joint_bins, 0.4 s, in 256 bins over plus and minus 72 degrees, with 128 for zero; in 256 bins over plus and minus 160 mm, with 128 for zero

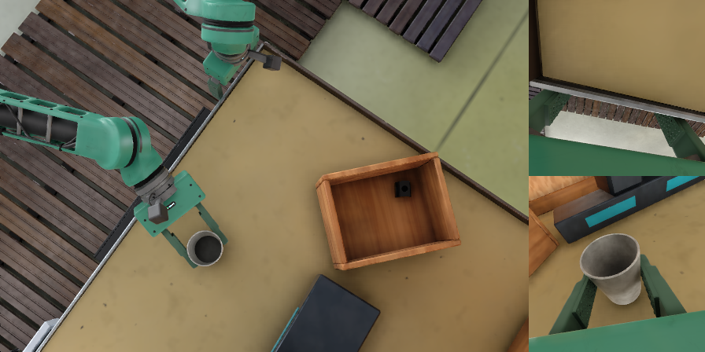R joints -19 -11 4 104 116 53 42, 557 -181 1073, 89 -27 -37, -29 -96 0, 54. L joints -15 -16 25 93 135 127 150, 380 137 973, 0 0 -100, 0 -100 0, 104. Torso joints 503. Camera 631 -144 2065, -7 13 -99, 82 57 1

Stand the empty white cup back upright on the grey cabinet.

128 128 127 127 127 127 130 202 128 128 128 128 128 128 128 255 128
